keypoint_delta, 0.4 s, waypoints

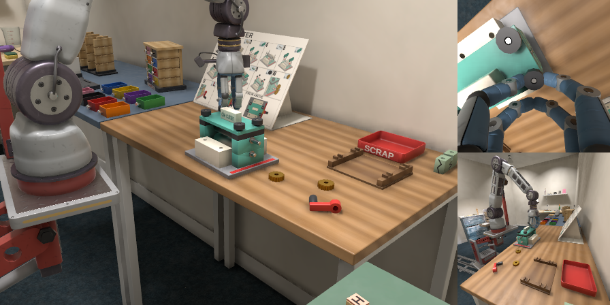R 1 335 1142, 0 100 0, -15 0 99, 19, tips 17 -17 146, 18 18 146, -18 4 141, -18 -6 141. Base. Camera 1279, 0 38 92, 100 0 0

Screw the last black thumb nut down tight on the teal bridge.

R500500501499500515501500485t502526487i499464481m500479487r500521488 B500500500
